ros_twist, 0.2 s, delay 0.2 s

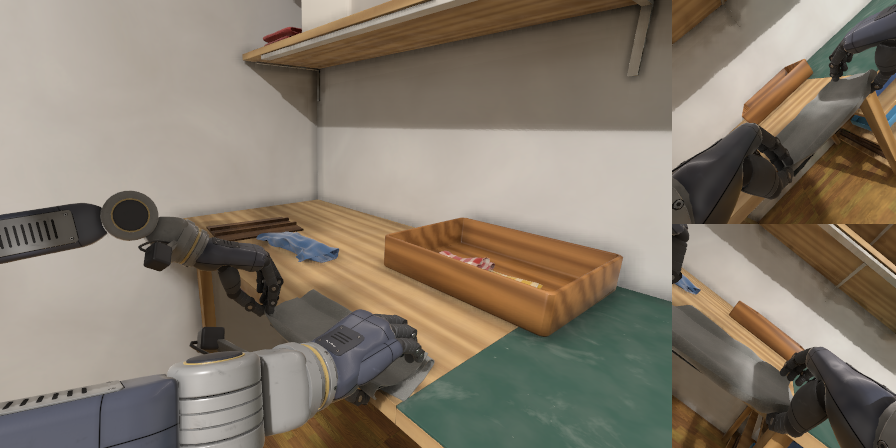R 465 -112 777, 60 11 -79, 78 13 61, 54, tips 15 13 125, 21 82 125, 4 82 125, -13 81 122, -28 82 109. L 410 101 785, 30 -8 -95, -92 23 -31, 0, tips 16 -41 122, 21 -54 124, 4 -54 124, -13 -51 122, -27 -53 109. Base. Camera 198 -392 1070, 56 78 -27, 81 -58 1

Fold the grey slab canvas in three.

right_twist: {linear: {x: -0.011, y: -0.001, z: 0.006}, angular: {x: -0.01, y: 0.04, z: 0.00}}
right_gripper: {position: 0.046}
right_thumb: {thumb_x: 0.000, thumb_y: 0.005, thumb_z: 0.000}
right_index: {index_x: 0.000, index_y: 0.000, index_z: 0.000}
right_middle: {middle_x: 0.000, middle_y: 0.000, middle_z: 0.000}
right_ring: {ring_x: 0.000, ring_y: -0.009, ring_z: 0.000}
right_little: {little_x: 0.000, little_y: -0.010, little_z: 0.000}
left_twist: {linear: {x: 0.000, y: 0.000, z: 0.000}, angular: {x: 0.00, y: 0.00, z: 0.00}}
left_gripper: {position: 0.000}
left_thumb: {thumb_x: 0.000, thumb_y: 0.000, thumb_z: 0.000}
left_index: {index_x: 0.000, index_y: 0.000, index_z: 0.000}
left_middle: {middle_x: 0.000, middle_y: 0.000, middle_z: 0.000}
left_ring: {ring_x: 0.000, ring_y: 0.000, ring_z: 0.000}
left_little: {little_x: 0.000, little_y: 0.000, little_z: 0.000}
cmd_vel: {linear: {x: 0.000, y: 0.000}, angular: {z: 0.00}}
